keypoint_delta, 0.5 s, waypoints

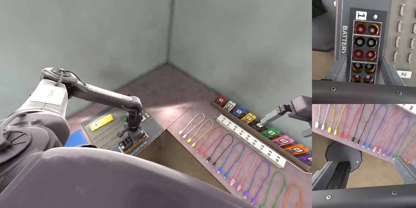R 429 353 156, 0 100 0, 94 0 -34, 110. L -154 717 243, -19 97 -17, -67 0 74, 58. Base. Head 20 54. Camera 1609, 0 82 58, 100 0 0

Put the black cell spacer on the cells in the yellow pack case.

R500500499500500501500500501 L501502502504500494496500504
